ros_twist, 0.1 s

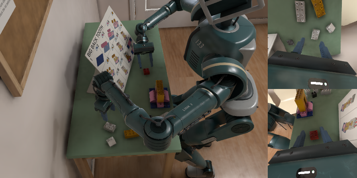R 346 -125 769, -23 83 -51, 97 26 -1, 51. L 476 245 822, 0 0 -100, 36 93 0, 51. Base. Camera 268 843 1694, 10 -65 -76, -99 -12 -3

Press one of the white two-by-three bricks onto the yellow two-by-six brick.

right_twist: {linear: {x: 0.000, y: 0.000, z: 0.000}, angular: {x: 0.00, y: 0.00, z: 0.00}}
right_gripper: {position: 0.051}
left_twist: {linear: {x: -0.006, y: 0.037, z: -0.111}, angular: {x: 0.00, y: 0.00, z: 0.00}}
left_gripper: {position: 0.051}
cmd_vel: {linear: {x: 0.000, y: 0.000}, angular: {z: 0.00}}
